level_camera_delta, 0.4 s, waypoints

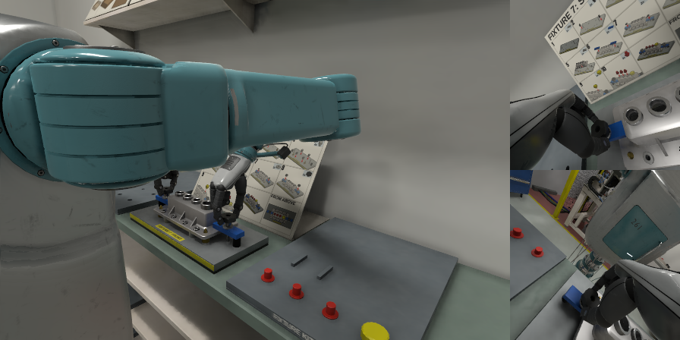R -51 272 614, 0 100 0, -68 0 -74, 17, tips 15 24 124, 16 70 125, 7 43 68. L -239 270 786, 0 100 0, -36 0 -93, 19, tips 15 -23 124, 15 -70 125, 6 -44 67. Base. Camera 355, 1 25 97, 100 -4 0

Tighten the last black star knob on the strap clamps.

R500500500499593500485t501512497i501487497m500500496 L499500499500585500485t501488497i502514496m500500496 B500500500
